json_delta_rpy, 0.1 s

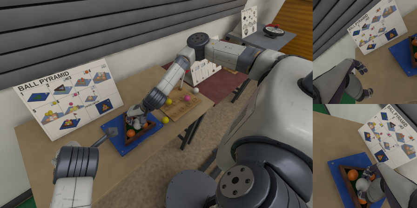R 489 60 79, -10 -3 -99, 94 32 -10, 35, tips 16 20 124, 24 70 126, 6 71 125, -10 43 56, -22 42 51. L 470 341 193, 0 0 -100, -100 0 0, 50, tips 15 -14 124, 23 -79 125, 6 -79 125, -10 -40 66, -21 -39 60. Base. Camera 189 355 691, 37 -56 -74, -80 -60 6

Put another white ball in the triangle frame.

{"right": {"position": {"x": 0.1, "y": 0.5, "z": -6.2}, "grip": 0.21}}
